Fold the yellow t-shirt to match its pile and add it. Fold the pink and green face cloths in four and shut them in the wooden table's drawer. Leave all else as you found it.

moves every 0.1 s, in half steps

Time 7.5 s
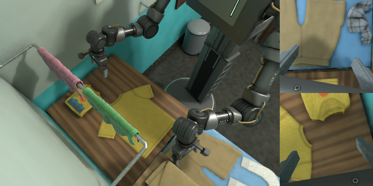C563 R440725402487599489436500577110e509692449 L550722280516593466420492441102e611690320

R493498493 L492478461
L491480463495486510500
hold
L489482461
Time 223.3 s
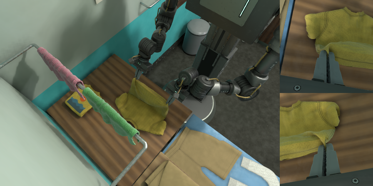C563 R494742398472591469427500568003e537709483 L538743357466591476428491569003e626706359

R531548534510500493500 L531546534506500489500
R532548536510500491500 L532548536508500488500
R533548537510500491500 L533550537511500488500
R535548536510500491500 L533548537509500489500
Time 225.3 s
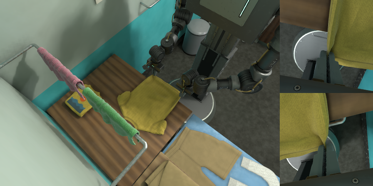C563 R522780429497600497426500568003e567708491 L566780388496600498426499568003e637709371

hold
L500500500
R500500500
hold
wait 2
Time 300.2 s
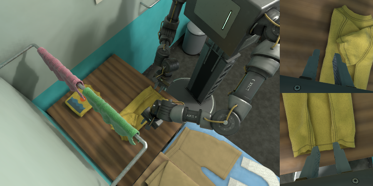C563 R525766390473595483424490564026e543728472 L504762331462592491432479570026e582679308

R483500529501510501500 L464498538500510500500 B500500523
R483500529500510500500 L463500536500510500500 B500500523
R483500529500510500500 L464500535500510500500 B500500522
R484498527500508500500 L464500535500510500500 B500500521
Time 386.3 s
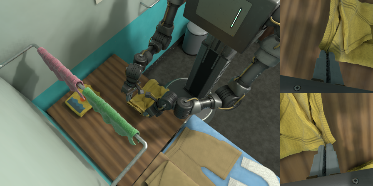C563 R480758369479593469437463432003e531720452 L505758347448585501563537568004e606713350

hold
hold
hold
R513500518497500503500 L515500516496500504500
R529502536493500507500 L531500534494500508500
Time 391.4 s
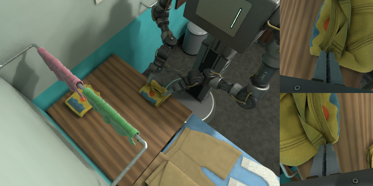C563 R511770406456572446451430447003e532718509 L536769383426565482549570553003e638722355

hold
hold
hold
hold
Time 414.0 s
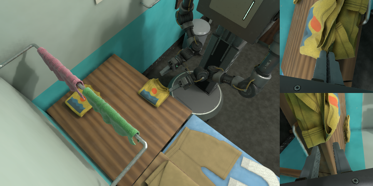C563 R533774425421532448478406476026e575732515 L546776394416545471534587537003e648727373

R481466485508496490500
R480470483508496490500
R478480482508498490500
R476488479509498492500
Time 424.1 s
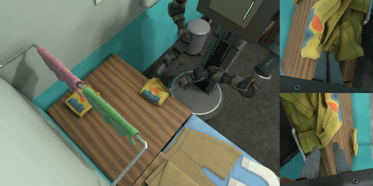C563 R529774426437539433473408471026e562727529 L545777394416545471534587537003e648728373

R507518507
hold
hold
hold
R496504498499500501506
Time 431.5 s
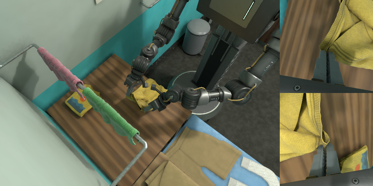C563 R480751373464584460443446438004e537719463 L505748348435576493557554562003e616705354

R475512472504500496500 L473512470506500495500
R476514473506500495500 L476516470503500495500
R479514476506500495500 L479516473504500496500
R487508485 L488510484
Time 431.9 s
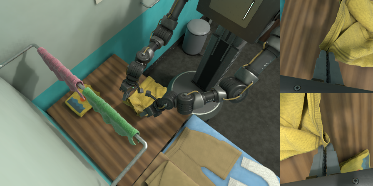C563 R475754367467587463441451436004e533713455 L500752343438578496559550564003e608698353

L496502496
R501500501
hold
hold
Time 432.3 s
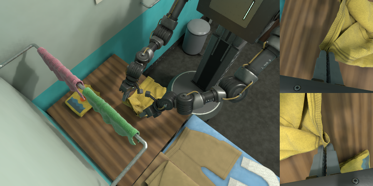C563 R475754367467587463441450436004e532712454 L499751343438578496559550564003e607697354

hold
hold
hold
hold
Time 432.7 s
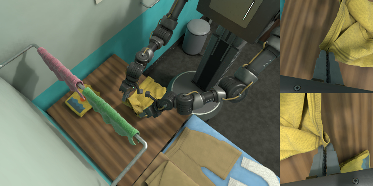C563 R475754367467587463441450436004e532712454 L499752343438578496559550564003e607697354

hold
hold
R507484510499502501500 L508486509497500500500
R516470521497502503500 L516472521
R521464527496500504500 L520466528497500503500
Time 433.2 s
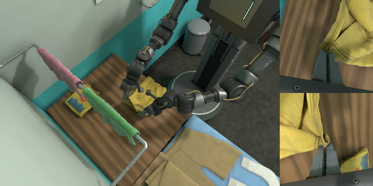C563 R476751369465586463441449437004e534714457 L501749344438578495559551563003e609699353

R521466527 L521466529497500503500
R520470528497500503500 L521470529497500503500
R521474529496500504500 L522474531497500503500
R522474531497500505500 L524474532496500504500
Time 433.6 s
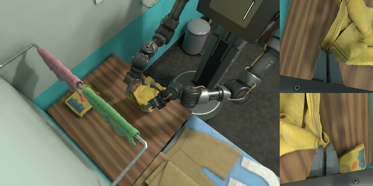C563 R481744375463584460443446439004e537719463 L505742351436576492557554562003e614704353

R524474532497500505500 L525472537494500505500
R526474535494500505500 L526472538494500505500
R528476537493500504500 L528474540494500505500
R525482537494500505500 L529480541494500505500
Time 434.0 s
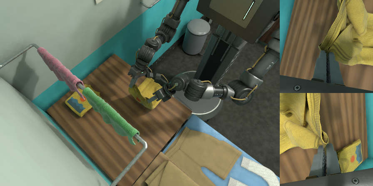C563 R486739383460581457445441441004e541723470 L511736359433573489555559560003e620708355

R526488535494500505500 L529488538494500505500
R526496535494500505500 L528496537494500505500
R526502535494500505500 L525500537494500505500
R525508534493500507500 L526508538494500505500
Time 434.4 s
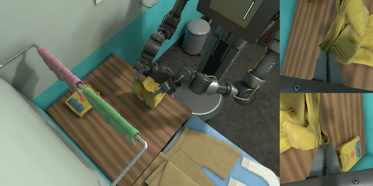C563 R492737390456577453448436444004e543727481 L517735367430570486552563557003e626712356

R525510534493500507500 L528510537493500507500
R525514534494500505500e481500571 L526514535493502507500
R525516534494500505500e469492573 L526516535493502507500
R525516531493498507500e446478575 L525518534493500507500
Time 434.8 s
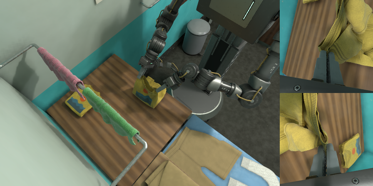C563 R497740397453573450450431447004e538726497 L523738374427566483550569553003e632713352

R524518530493498507500e428464570 L525520534493500507500
R524524530493500507500e425456554 L522522534493500507500
R524526530494500505500e433456536 L522526531495500507500
R524530530494500505500 L523530528495500507500
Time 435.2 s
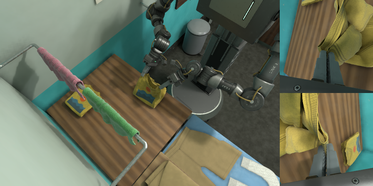C563 R502745404450567446454426450004e523718509 L528743381424562479546573550003e632708346

R523534528494500505500 L524534530493500507500
R521538529493500507500 L523538528493500507500
R518538529493500507500 L521538527493498507500
R518538526493502507500 L521538527493498507500
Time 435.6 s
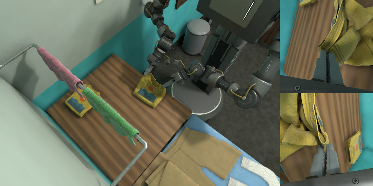C563 R507752410447562442458422454004e522716513 L533750387421557477543578546003e626705346

R519538524493502507500 L520538525493500507500e471508531
R519536521494500508500 L519538521493500507500
R516536521494500508500 L517538519493500507500
R515536519493500507500 L516538521493500507500
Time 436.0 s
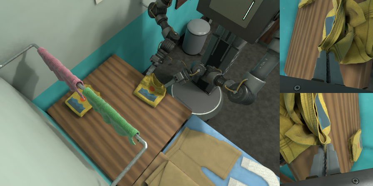C563 R511760415444556440462417458004e528719517 L537759392418552474539582541003e622708353

R516536518491500505500 L513538521493500507500e510534544
R513536518493500507500 L513538518494498505500e525540545
R513534515494500505500 L513536515494498505500e532540544
R510522508497500503500 L511524509496500504500e523526528
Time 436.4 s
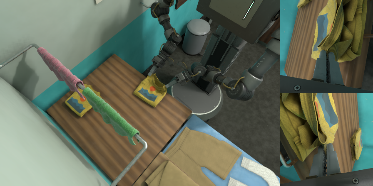C563 R514768418441551437466414463004e533721520 L540766396416547471535586538003e626716362

R503508503499500501500
hold
hold
hold
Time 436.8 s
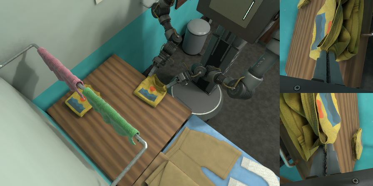C563 R514769419441550437466413463004e534721520 L540768396416546471534586537003e627717363

hold
hold
hold
R501506501 L501508501
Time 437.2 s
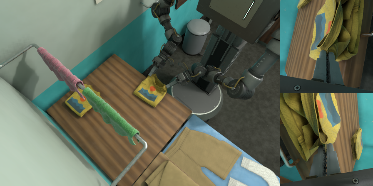C563 R514769419441550437466413463004e534721520 L541768396416546471534586537003e627717363

R503514503500502503500 L503514503499502501500
R504516504 L505516506500502503500
R503516506500502503500 L505518503500502503500
R503516506499502501500 L505518503500504503500
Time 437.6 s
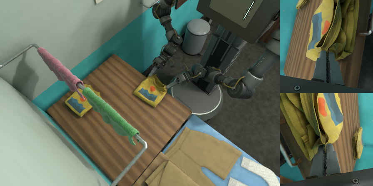C563 R514772419439549437467413464004e536722520 L541771397415544472534587536003e628718365

R504518507499504501500 L505518503
R503516506 L505516503500502503500
R503516506500502503500 L505516506500502503500
R503516506500502503500e505504493 L504516504500502503500
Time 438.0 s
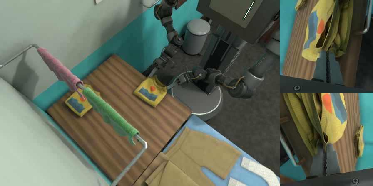C563 R515775421438548438467412465004e538724519 L542775398414543473533588535003e630720366

R503516506500502503500 L504516504499502501500
L504510502499502501500
R501504501
hold
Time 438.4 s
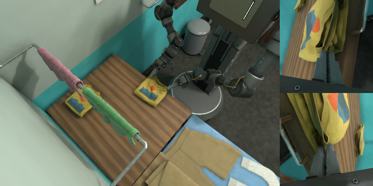C563 R515777421437547439468412465004e539724519 L543777398413542474532588534003e631720367

L500500500
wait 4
R500498500500500500522 L500498500500500500523
R500496500 L500496500
R500494500 L500496500
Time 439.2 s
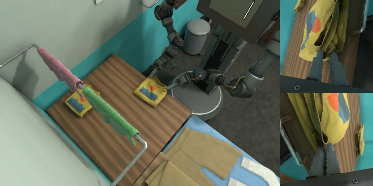C563 R515777421437547439468412465004e539724519 L543776398413542474532588535021e631720367

R501494501 L500496500
R501496501
R501496501 L501498501
hold
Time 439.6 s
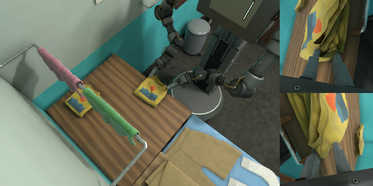C563 R516776422437547439468412465026e539724519 L543776398413542474532588535026e631720367

R503498503 L503498503
R505500506 L504498504e512508505
R508500509 L508500506e519512510
R509500513 L512502511
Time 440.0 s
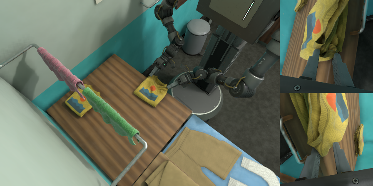C563 R516776423437547439468412465026e539724520 L544776399413542474532588535026e633722368

R513502518 L516502515
R516502521 L519502518
R517502522 L519500518e519512515
R516502521 L519502518e523514517
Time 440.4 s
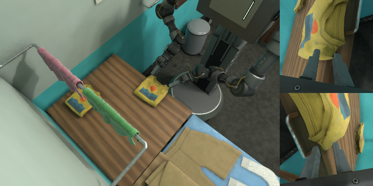C563 R520776427437547439468412465026e541724523 L548776403413542474532588534026e636724370

R516502518 L519502515e523512517
R513500515 L515500514e522510515
R511500512 L509500510e519508512
R508496509501502499500 L507496507503500500500e517506507
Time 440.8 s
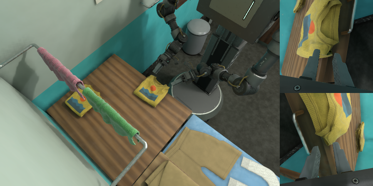C563 R522777430437547439468412465026e543724525 L551776406413542474532588535026e640726374

R505490506506502497500 L505490506504500499500e513504499
R505482503506502497500 L503482506504500496500e507500493
R506476500504502496500 L500476506504500496500
R506470500504502496500 L497470505504500496500
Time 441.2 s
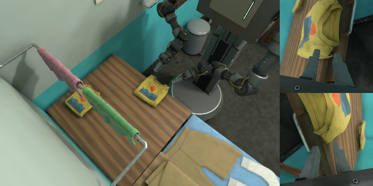C563 R524773431437551441465414463026e543724526 L551773407414544476534586537026e642726373

R503470500504500496500 L497470505504500496500
R503480500e508502506 L497480503
Re511504503
L500498500500500500500
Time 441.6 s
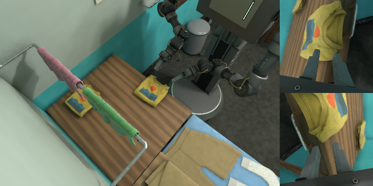C563 R524769431438553442464415461026e544724527 L551769408415547477536585539026e641726372

hold
R497498497 L496498498
R487490482504500499500 L481490485503500497500
R473482467506500495500 L468482470506500495500
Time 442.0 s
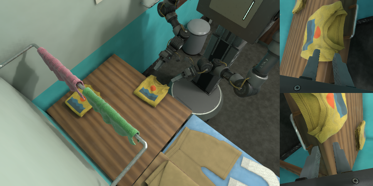C563 R523768430438554443464416460026e544724526 L549768407415547477536584540026e641725370

R467482460507500493500 L462480464507500493500e475474455
R468484461507500493500 L462484464507500493500e477472456
R472486466507500493500 L465486467507500493500e482474459
R476490470507498493500 L470490473507500493500
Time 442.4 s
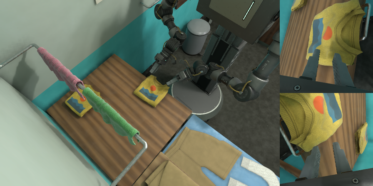C563 R517765422441560446460420456026e538724519 L541764399417553479540580544026e636720361

R477496472505498493500 L473494476507500493500
R479498473505500493500 L474498477506500495500
R481502476506500495500 L477502480506502495500
R483506478504498496500 L478506485504502496500
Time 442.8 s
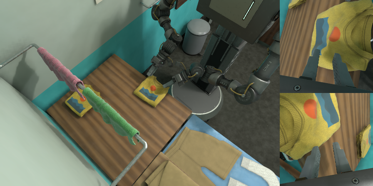C563 R512764416444565448456424452026e533722515 L536764395420557482544576548026e635717357

R485510481502498496500 L481510485503500497500
R487516482503500495500 L482516486503500497500
R488522484 L484520488504500496500
R489524485502498496500e489496491 L485524489504500496500
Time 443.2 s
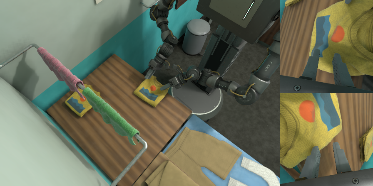C563 R509768412446567449454426451026e531722512 L532767392421559484545574550026e634716356

R494530487503498495500 L486530491504500496500
R493530490 L489532494
R497520494 L493520498501500499500
R500508500501498499500
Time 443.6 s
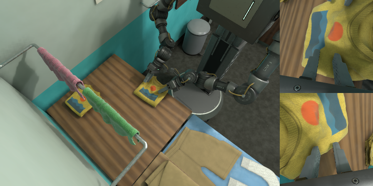C563 R507773410448569450453428449026e530722511 L529773390422561485547572551026e633717358

hold
hold
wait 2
R500502500 L500502500
R500504500 L500506500
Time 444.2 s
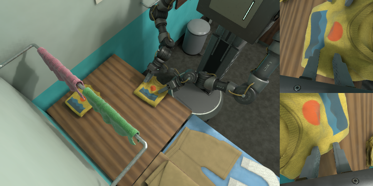C563 R507774410449570450453428449026e530721511 L529773390422561485547572551026e633717358

R500506500 L500508500
R500506500 L500506500
R501506499 L500506500
R501506499 L501506501
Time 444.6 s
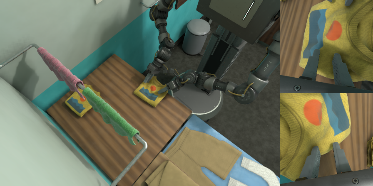C563 R507775410449570450453428449026e530722511 L529774390422561485547572551026e633718359

L501504501
R500502500 L500502500
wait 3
L500502500
hold
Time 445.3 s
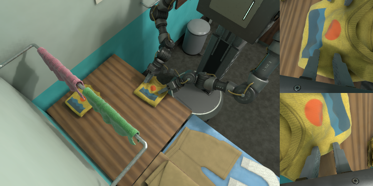C563 R508775410449570450453428449025e530722511 L529775390422561485547572551026e633718359

R500502500 L501502501
L501502501
R501502501 L501502501
R503502503 L503502503
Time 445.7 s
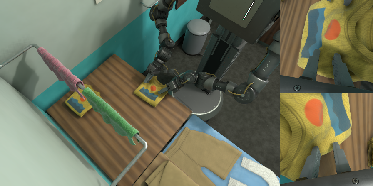C563 R508775410449570450453428449025e530722511 L529775390422561485547572551026e634718359

R504502504 L504502504
R505502506 L504500504
R505500506 L505500506
R507500507 L505500506e499496496
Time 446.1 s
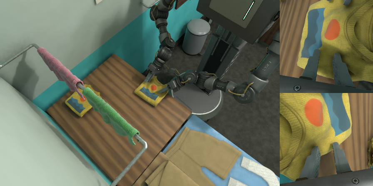C563 R509775411448569450453428449025e531722512 L531775392422561485547572551026e634718360

R508502509 L507500507
R508502509 L507500507
R507502507 L507502507
R505502506 L505500503
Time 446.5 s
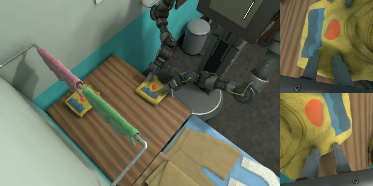C563 R510775413449569450453428449025e531722513 L532775393422561485547572551026e634718360

hold
L500502500
hold
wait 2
L500500500
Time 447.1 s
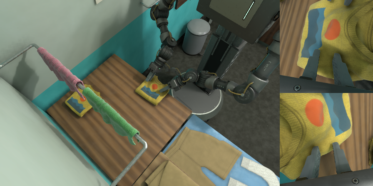C563 R510775413449569450453428449025e531722513 L532775393422561485547572551026e634718360

hold
R500498500 L500498500
R500488500 L500486500
R500476503 L501474501
R501470501 L504470502
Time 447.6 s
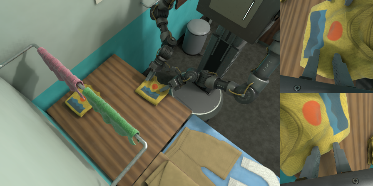C563 R510773413449570450453428449026e531721514 L532773393423561485547572551026e634718359

R503472503 L504474502
R504478504 L504478502
R505486506499502501500 L504486504
R508492506495504507500 L510492508497504505500
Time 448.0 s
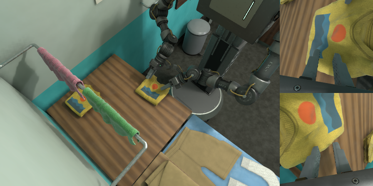C563 R511768414448569450453428449026e530721514 L533768394423561485547572551026e635717357

R512494511492506512500 L518494511492506512500
R520494519492506515500 L529496514491506516500
R530494527492508515500 L537496520491508516500
R538496533491508516500e574528511 L545496524491508514500e524512508
